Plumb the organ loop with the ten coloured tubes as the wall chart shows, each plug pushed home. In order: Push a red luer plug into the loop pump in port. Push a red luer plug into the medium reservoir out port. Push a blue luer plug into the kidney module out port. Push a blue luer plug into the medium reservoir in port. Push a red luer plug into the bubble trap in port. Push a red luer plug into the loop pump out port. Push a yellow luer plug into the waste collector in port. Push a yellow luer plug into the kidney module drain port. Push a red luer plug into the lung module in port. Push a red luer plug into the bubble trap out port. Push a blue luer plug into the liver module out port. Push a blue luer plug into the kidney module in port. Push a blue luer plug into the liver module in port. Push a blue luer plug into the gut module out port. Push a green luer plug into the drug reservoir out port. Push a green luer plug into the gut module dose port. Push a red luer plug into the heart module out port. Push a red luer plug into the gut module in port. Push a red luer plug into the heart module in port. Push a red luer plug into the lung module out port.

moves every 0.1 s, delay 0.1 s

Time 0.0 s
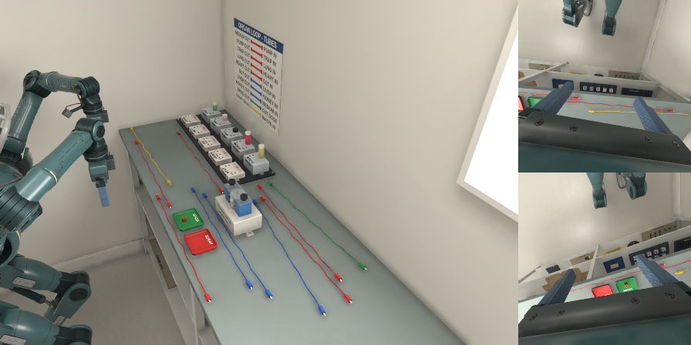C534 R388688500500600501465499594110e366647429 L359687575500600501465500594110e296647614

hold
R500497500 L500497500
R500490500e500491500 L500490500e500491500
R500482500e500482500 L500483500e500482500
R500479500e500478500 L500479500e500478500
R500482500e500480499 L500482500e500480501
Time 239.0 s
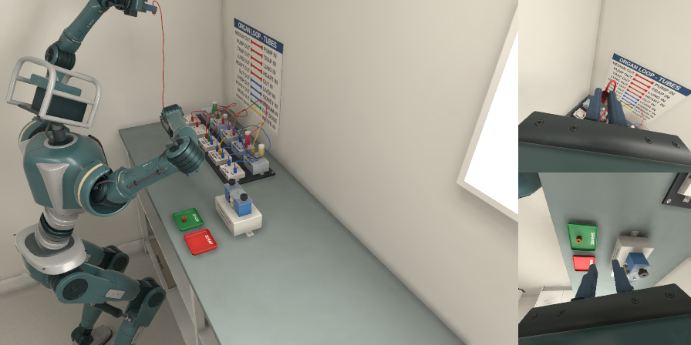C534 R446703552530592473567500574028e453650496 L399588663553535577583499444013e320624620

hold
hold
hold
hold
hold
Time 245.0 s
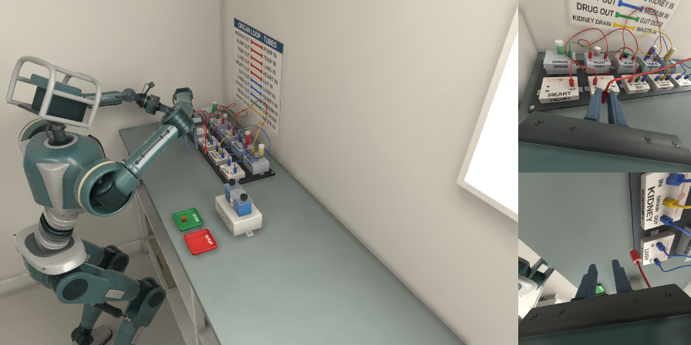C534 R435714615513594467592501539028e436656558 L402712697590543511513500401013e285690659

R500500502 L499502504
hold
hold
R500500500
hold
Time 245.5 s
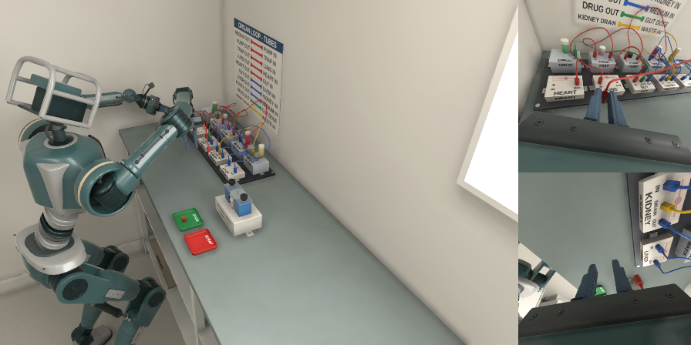C534 R435714616513594468593500538028e435657560 L402713699590542512514500401013e285691659

hold
L501500499
hold
hold
hold
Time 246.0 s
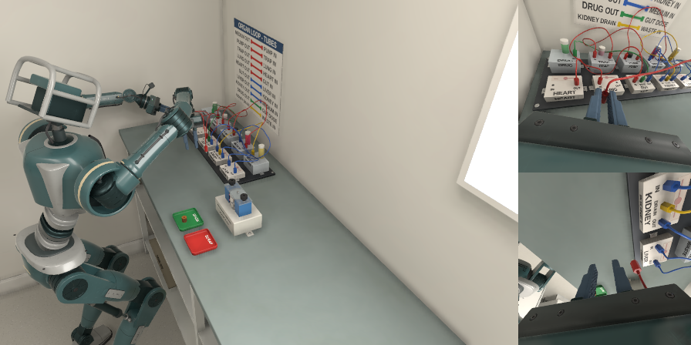C534 R435714616513594468593500538028e435657560 L402713699590542512514500401013e286691659

hold
hold
hold
hold
hold
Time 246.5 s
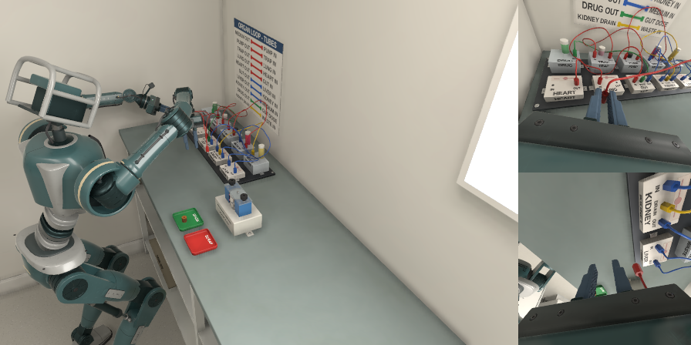C534 R435714616513594468593500538028e435657560 L402713699590542512514500401013e286691659

hold
hold
hold
hold
R496497509
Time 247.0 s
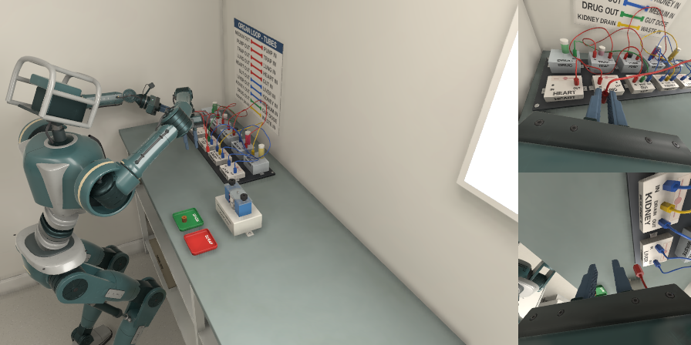C534 R435714616513594468593500538028e435657560 L402713699590542512514500401013e286691659

R492494520
R487492529
R486490532
R488492527
R492494519
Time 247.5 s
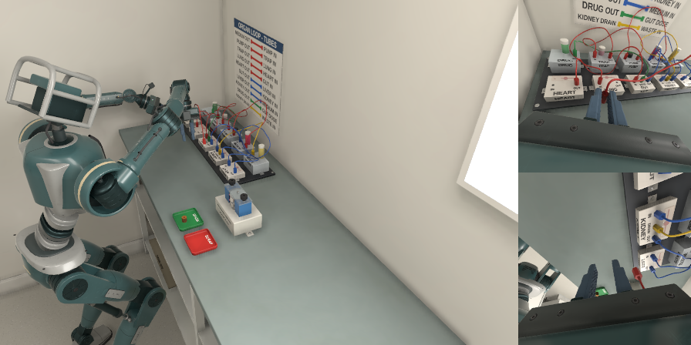C534 R429710629513594468593501538028e423662570 L402713699590542512514500401013e286691659

R496497509
hold
hold
hold
hold
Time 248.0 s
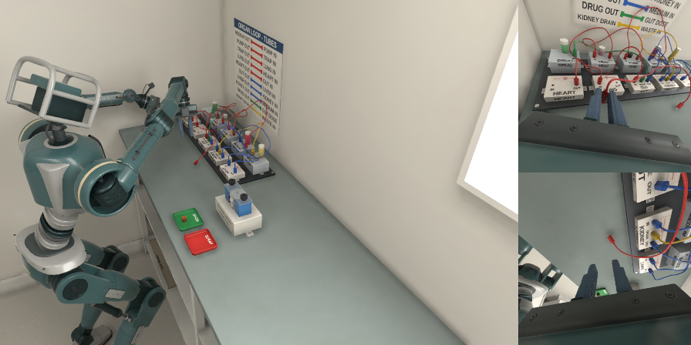C534 R428709632513594468592500538028e415666576 L402713699590542512514500401013e286691659

hold
hold
hold
hold
hold
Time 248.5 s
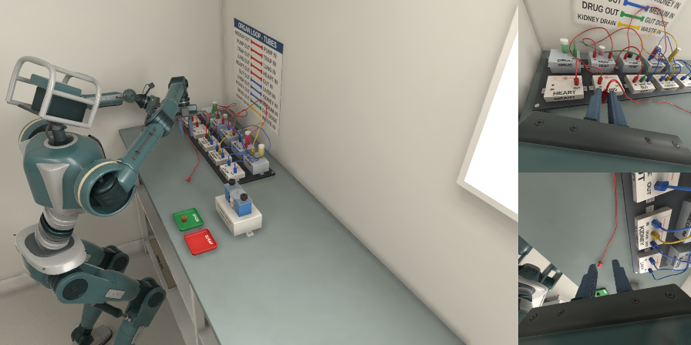C534 R428709632513594468593500538028e416666576 L402713699590542512514500401013e286691659

hold
hold
hold
hold
hold
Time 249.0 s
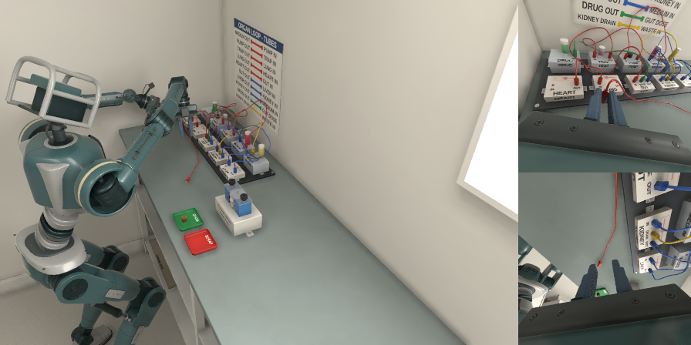C534 R428709632513594468593500538028e416666576 L402713699590542512514500401013e286691659

hold
hold
hold
hold
hold
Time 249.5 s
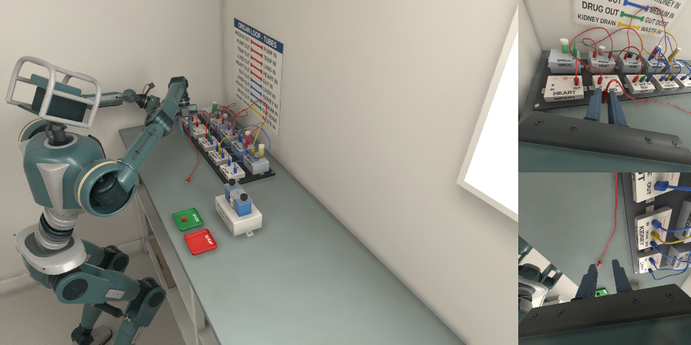C534 R428709632513594468593500538028e416666576 L402713699590542512514500401013e286691659

hold
hold
hold
hold
hold
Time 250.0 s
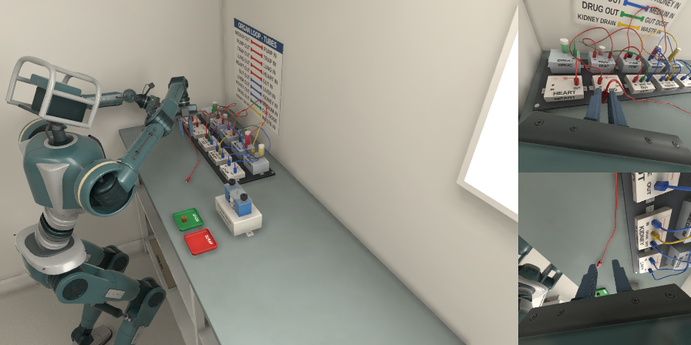C534 R428709632513594468593500538028e416666576 L402713699590542512514500401013e286691659

hold
hold
hold
hold
R501503492500504500500
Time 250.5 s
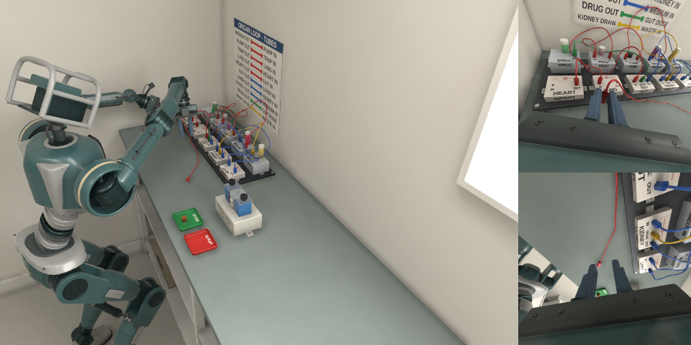C534 R428709632513594468593500538028e416666576 L402713699590542512514500401013e286691659

R502507483500508500500
R504511474500512500500
R503513469500515500500
R503514467500516500500e531487471
R503515468500515500500
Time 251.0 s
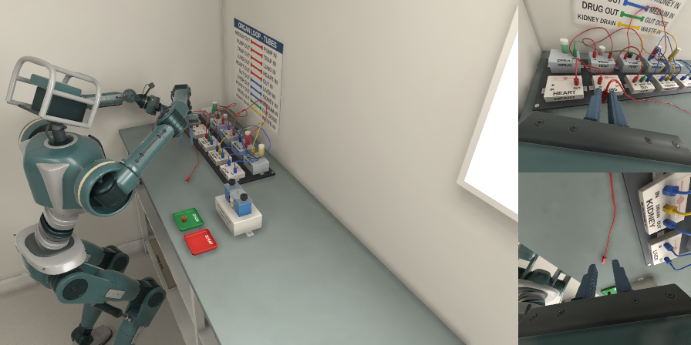C534 R429714620507594466598500519028e429660566 L402713699590542512514500401013e286691659

R503516468500515501500
R503517469500516501500
R503520471499516500500
R502522474499514500500
R501521484500510500500
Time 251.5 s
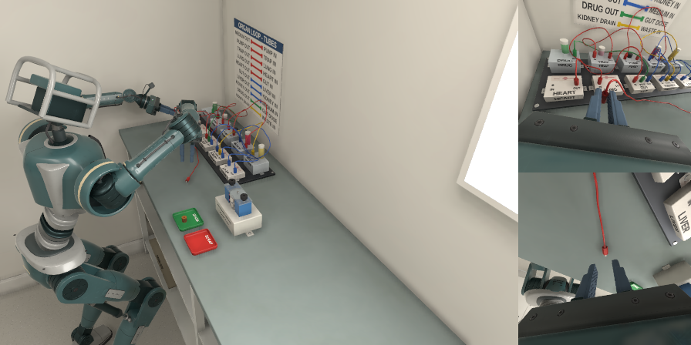C534 R431724603496594465599500489028e443657551 L402713699590542512514500401013e286691659

R501517494500505500500
R500510499
hold
R500500500500500500500
hold
R500502500
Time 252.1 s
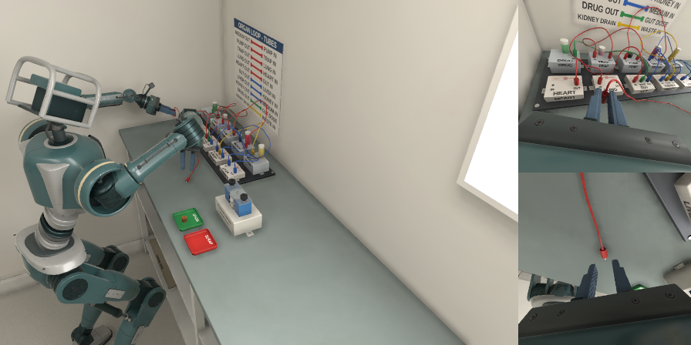C534 R431730601494594465598500482028e447660548 L402713699590542512514500401013e286691659

R500511500500501501500
R500520499500503501500
R500522499
R500518500e500506504
R500515500e499504505
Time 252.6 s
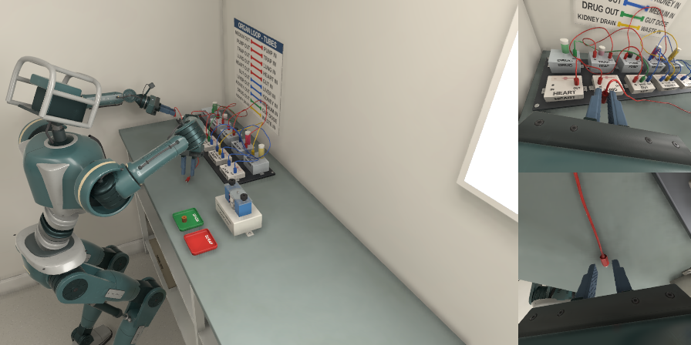C534 R431737600492593465598501479028e448663549 L402713699590542512514500401013e286691659

R500512500
R500507500
hold
R500503500500500500472
hold
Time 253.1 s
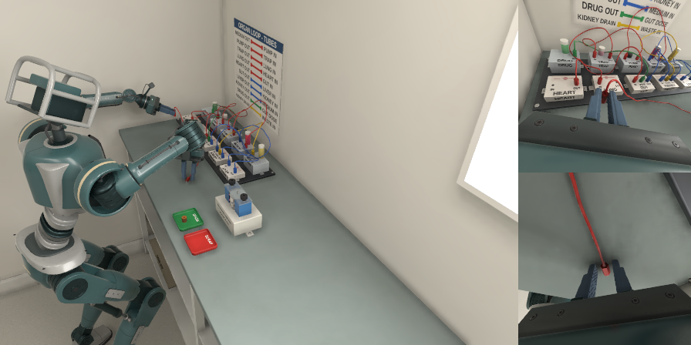C534 R431742600492594466598501479028e448664550 L402713699590542512514500401013e286691659

hold
hold
hold
hold
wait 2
R500489500501500500500 L501497504500499500500
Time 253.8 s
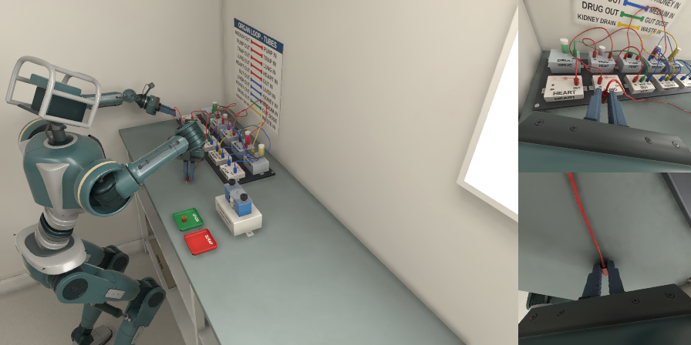C534 R431742601492594466598501479013e448664550 L402713699590542512514500401013e286691659

R500475501504500499500 L502494507500497500500
R501459504508501497500 L503491509501496500500
R501451507511502496500 L504489511501496499500
R501448510512502496500 L504488513500496499500
R501449512512502496500 L504490513500496499500
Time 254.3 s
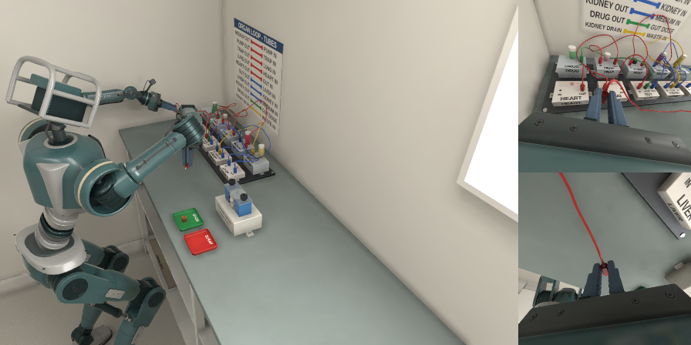C534 R432723603496598479597499477013e447655543 L404709704589542518519500402013e288689660

R501449515512502496500e490476487 L504490513500496500500
R502449518512502495500e488477490 L504490514500496500500
R502450520512502495500e487481494 L504491513500496499500
R501451523512502496500e487484498 L504492514501496499500
R501453526513501496500e485486503 L505492514501496499500
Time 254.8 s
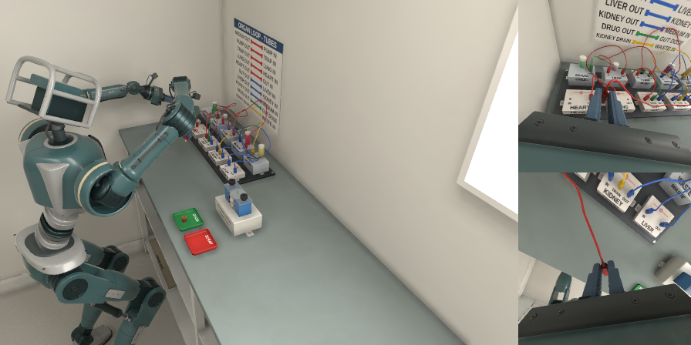C534 R432695612504600502596497473013e442643537 L406704711588541524527500404013e292686660

R501454529513501495500 L505492515500496499500
R502456532513502495500 L504494515500496500500
R502458536513502495500 L504494515500496500500
R502462540513502495500 L505496516501496499500
R501466544512502495500 L505498516501496499500
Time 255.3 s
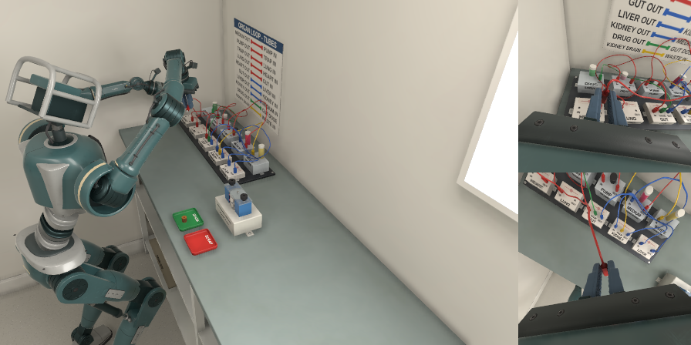C534 R433670629513596526595496469013e433637542 L408700719586540531534500406013e298685661

R501474548512502495500 L505501516500496499500
R502482552513502495500 L505503516500496499500
R502494554514502495500 L505506515500496500500
R502506554513502495500 L504509514500496500500
R502518551513502495500 L503511511501496499500
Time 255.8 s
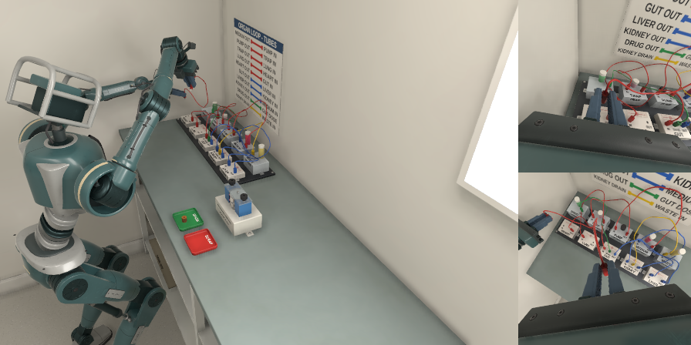C534 R433661657522586546593496465013e417643561 L411701728584539537541500409013e305686661

R502528547513502495500 L502512510501496499500
R502534541513502495500 L502514508500496499500
R502539536513502495500 L502515506500496499500
R502544531514502496500 L501515506500496500500
R502547526513501496500 L501515505500496500500
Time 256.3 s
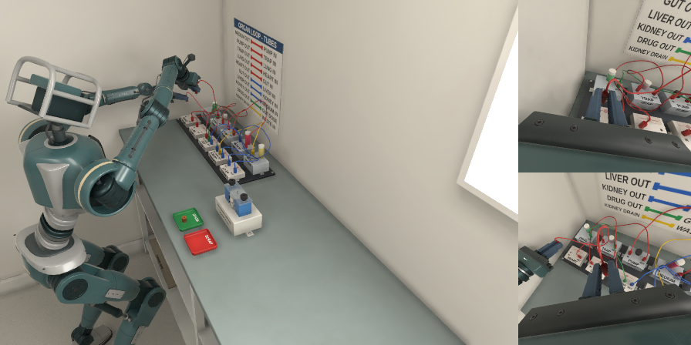C534 R434677680531570564591496459013e413654571 L412709733582537544547500412013e309689661

R501549521513501496500e513515503 L501516503501496499500
R501550518513502495500e513521504 L501516502501496499500
R501550514513502495500e512525506 L500516502500496500500
R500550511512502496500e511531506 L500516502500496500500
R500550507512502496500e512537506 L499516502500497499500
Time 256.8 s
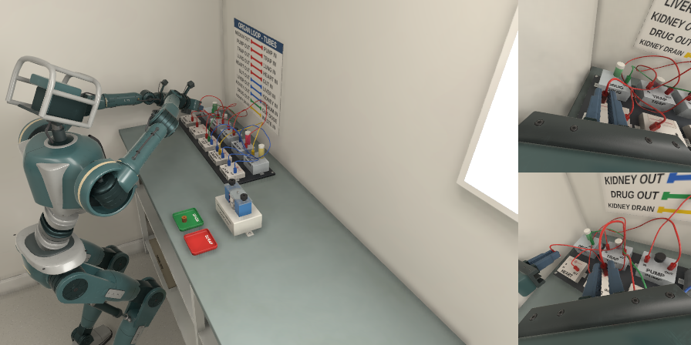C534 R435704690539550577590499456013e420664573 L412717735578536551554500416013e310689661

R500548505512501496500e510539505 L499515501500497499500
R500537503509501497500 L500513500
R500525501506501498500 L501508499
R500512500
hold
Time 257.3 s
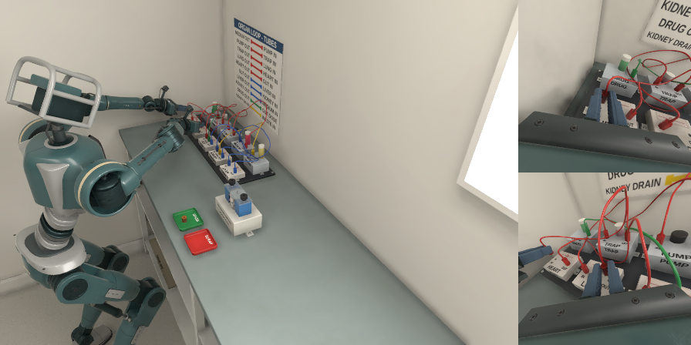C534 R435724692543535583589502454013e424682576 L412724735577535553557500418013e312689661

L500500500
hold
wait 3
R501500500
hold
R501500500
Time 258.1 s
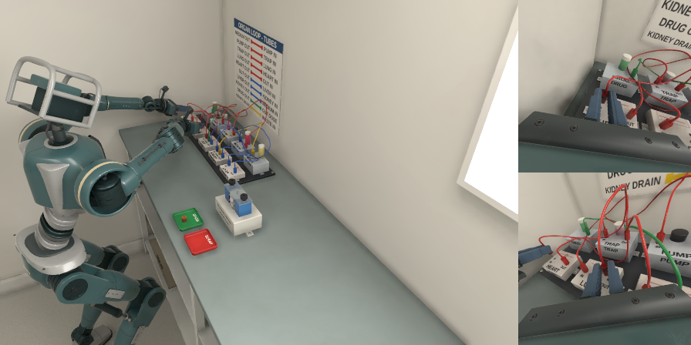C534 R435725692543535583588502453013e424682576 L412724735577535553557500418013e312689661

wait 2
R499504500 L499504500
R498507500 L498508499
R498507500 L498508500
R500506500 L499505500
R500504500 L500503500
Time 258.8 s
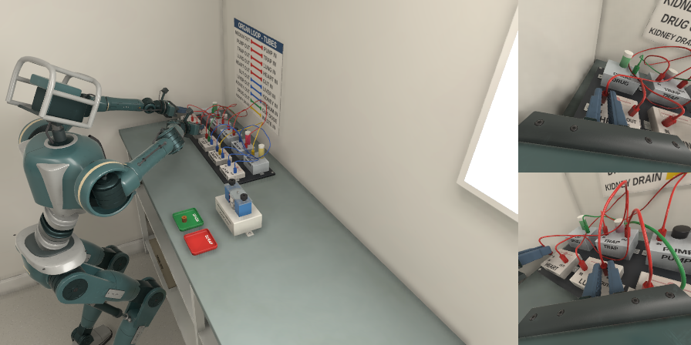C534 R435727692543535583588502453013e424684576 L412727735577535554557500418013e312689661

R500502500 L500502500
R500502500 L500502499e501497499
R500503500499500500500 L500503500500500501500
R499508500498500500500 L499510500499500503500
R499514500496499501500 L498517500497500504500
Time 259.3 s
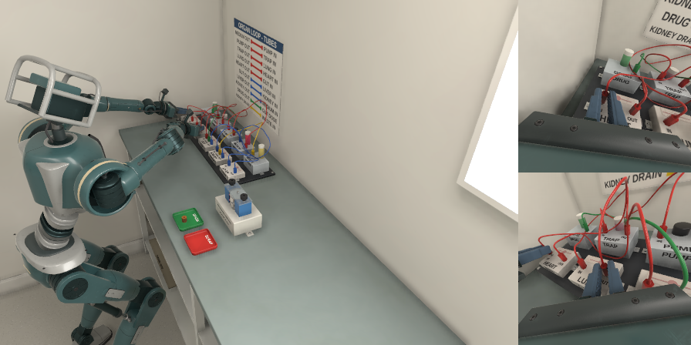C534 R435728692543535583588501453013e423684576 L412728735577535554557500418013e313689661

R498519500495499503500 L498524500496500505500
R498525500494500504500 L497531500495500507500
R497530500494500504500 L497537500495500509500
R497532500493500504500 L496541499494500509500
R497533500 L496541499
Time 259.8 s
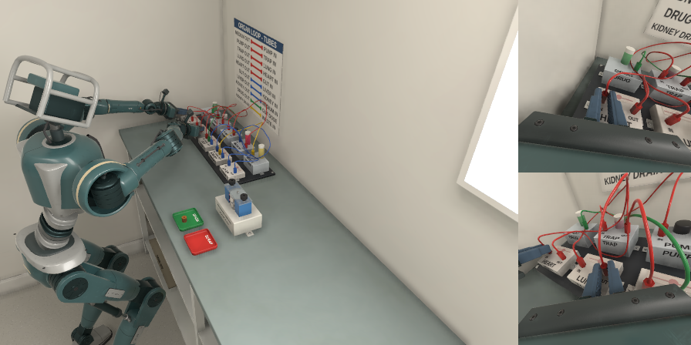C534 R435729692543536583589501454013e422687577 L412729735576537553557500418013e314693661

R497527500 L496539500
R498519500496499502500 L498524500497500506500
R499509500499500501500 L499512500499500502500
R500503500500500500500 L499504500500500500500
R500499500500500499500 L500499500501500499500
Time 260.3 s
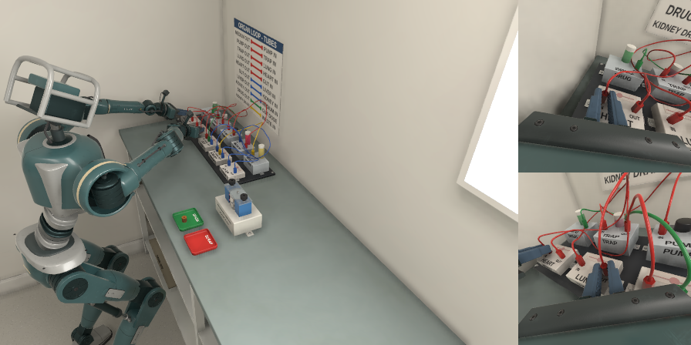C534 R435730692543536583589501454013e423687577 L412730735576537553557500418013e313692661

R500497500501500499500 L500497500501500498500
hold
hold
R500497500501500500510 L500497500501500499510
R500497500501500500508 L500497500501500499508
